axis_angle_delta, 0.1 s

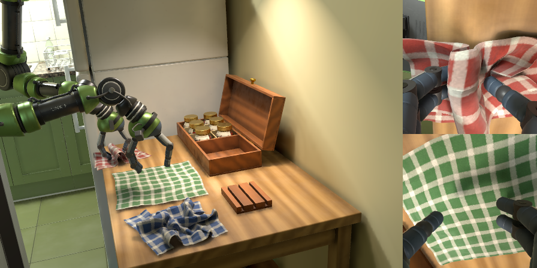R 434 -178 78, 8 -1 -100, -99 14 -8, 63, tips 0 -41 145, 12 39 147, -12 39 147. L 312 105 17, 0 0 -100, 99 12 0, 29, tips 0 25 145, 12 -21 146, -12 -21 146. Base. Camera 423 -1239 522, 14 93 -33, 98 -17 -7

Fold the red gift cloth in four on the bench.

right position: 0.0 0.0 0.0; gripper: 6.3; thumb: 0.0 0.0 0.0; index: 0.0 0.0 0.0
left position: -0.9 0.0 -0.2; rotation: 0.12 0.99 0.10 0.3; gripper: 3.0; thumb: 0.0 -0.1 0.0; index: 0.0 -0.1 0.1; middle: 0.0 -0.1 0.0
